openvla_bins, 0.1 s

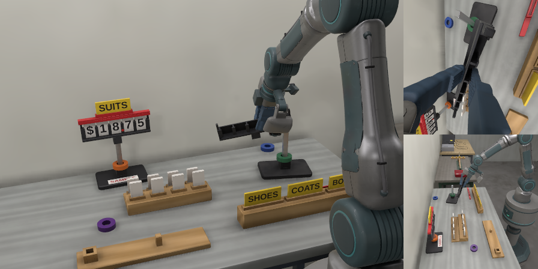R 178 -28 1337, -11 64 76, 10 77 -63, 14. Base. Camera 747, -4 -91 -40

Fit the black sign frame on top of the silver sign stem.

141 120 137 114 127 132 0 128 128 128
